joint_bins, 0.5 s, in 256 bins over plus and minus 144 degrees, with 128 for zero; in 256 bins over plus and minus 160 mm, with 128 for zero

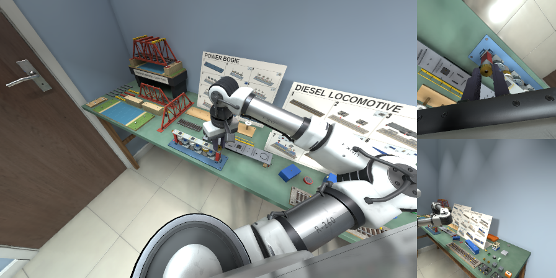R joints 88 99 -73 128 -73 98 -150, 572 -139 103, 0 0 -100, -21 98 0, 21. Torso joints 522. Base. Camera 247 -19 513, 66 -16 -73, -23 -97 0

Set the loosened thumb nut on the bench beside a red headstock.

128 129 128 128 128 127 134 83 128 128 128 128
